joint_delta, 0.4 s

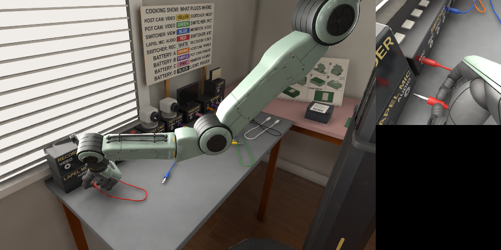R joints -41 35 59 -25 -92 149, 647 353 22, 46 32 -83, -11 -91 -41, 0, tips 23 41 128, 25 67 131, 8 54 75, -14 53 67. Torso joints 666. Base. Camera 24 727 635, 46 -75 -48, -85 -53 1

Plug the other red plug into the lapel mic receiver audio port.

R512520467504515488500t501510495i502491495m500500500r500500500 B500500500
